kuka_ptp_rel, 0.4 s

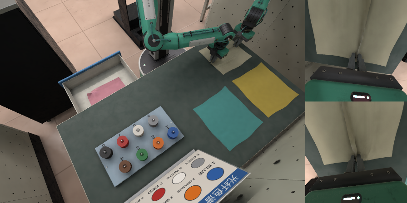R joints 42 19 -71 94 45 -92 -26, 497 -30 814, 1 1 -100, 100 4 1, 8. L joints 55 42 -89 104 58 -75 -22, 488 186 814, 0 0 -100, -100 -4 0, 8. Torso joints 746. Base. Camera 843 -691 1610, -36 22 -91, 55 83 -2

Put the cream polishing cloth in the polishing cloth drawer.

R: PTP_REL {A1 -0.03, A2 0.07, A3 0.02, A4 0.09, A5 -0.01, A6 0.12, A7 -0.05}
R: GRIP(0.0)
L: PTP_REL {A1 0.10, A2 -0.19, A3 -0.11, A4 -0.07, A5 0.00, A6 -0.37, A7 -0.06}
L: GRIP(0.0)
